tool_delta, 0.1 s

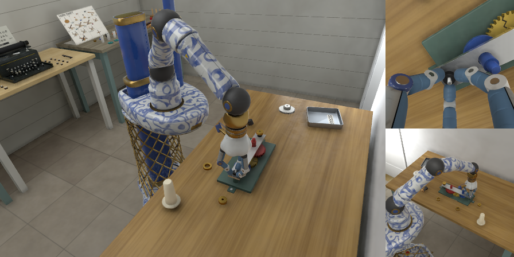R 86 604 625, 0 100 0, 100 0 -1, 15, tips 0 -16 146, 13 8 145, -13 7 145. Base. Camera 1504, -5 57 82, 100 8 0

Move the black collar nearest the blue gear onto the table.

R500500497500500500485t500502499i496498499m504498498 B500500500
